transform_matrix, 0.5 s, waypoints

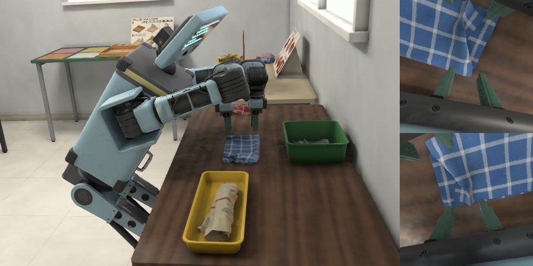R 369 69 54, 4 1 -100, 0 -100 -1, 46. L 472 95 54, -4 0 -100, -9 100 1, 40. Base. Camera 474 -1522 645, -13 93 -35, 99 12 -6
right matrix: 0.999 0.002 0.040 0.369 0.002 -1.000 0.006 0.069 0.040 -0.005 -0.999 0.054; gripper: 0.046
left matrix: -0.995 -0.090 -0.044 0.472 -0.090 0.996 0.004 0.095 0.044 0.008 -0.999 0.054; gripper: 0.040
base: 0.000 0.000 0.000

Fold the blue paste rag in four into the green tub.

right matrix: 0.999 0.002 0.048 0.370 0.002 -1.000 0.005 0.081 0.048 -0.004 -0.999 0.048
left matrix: -0.999 0.001 -0.050 0.470 0.001 1.000 0.006 0.083 0.050 0.006 -0.999 0.048
base: -0.001 0.000 0.000
